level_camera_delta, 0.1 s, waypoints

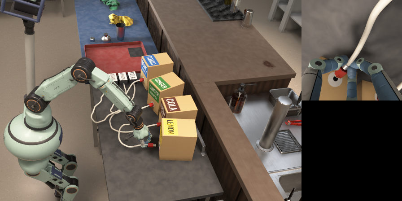R 62 1452 1245, 29 96 0, 0 0 100, 3, tips 0 -16 145, 1 3 145, -8 5 141. Base. Camera 1504, 4 67 75, 100 -7 0

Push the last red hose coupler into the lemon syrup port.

R515497498500494503538t500534475i464477455m532481469 B500500500
